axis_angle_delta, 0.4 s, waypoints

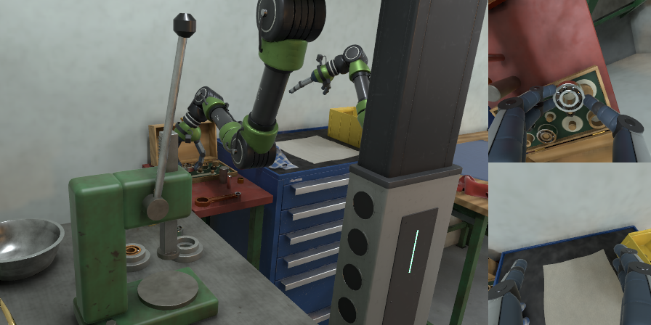R 627 -299 1192, 76 -9 -64, -12 -99 0, 126, tips 0 -75 146, 12 74 147, -12 74 147. L 582 232 964, -2 -3 -100, 46 88 -3, 38, tips 0 28 145, 12 -27 147, -12 -27 146. Base. Camera -764 840 1489, 80 -50 -33, -51 -86 6

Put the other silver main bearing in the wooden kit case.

right position: 0.0 0.0 0.0; rotation: 0.59 -0.80 -0.15 0.2; index: 0.0 0.0 0.0; middle: 0.0 0.0 0.0
left position: 7.1 -2.4 0.1; rotation: 0.07 -0.18 0.98 2.5; gripper: 2.3; thumb: 0.0 -1.5 -0.5; index: 0.0 1.2 -0.4; middle: 0.0 1.2 -0.4
base: 0.1 0.0 0.0
